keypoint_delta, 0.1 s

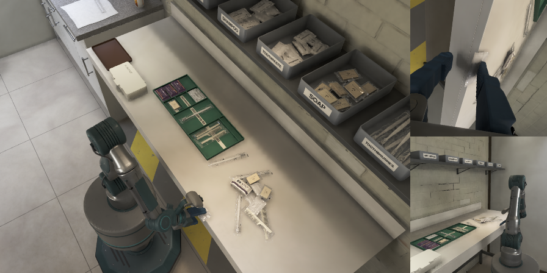R -10 1413 615, 65 62 44, 51 -78 35, 51. Base. Camera 1422, 0 81 58, 100 0 0

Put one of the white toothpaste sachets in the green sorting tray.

R483526487550427532499483497 B500500500
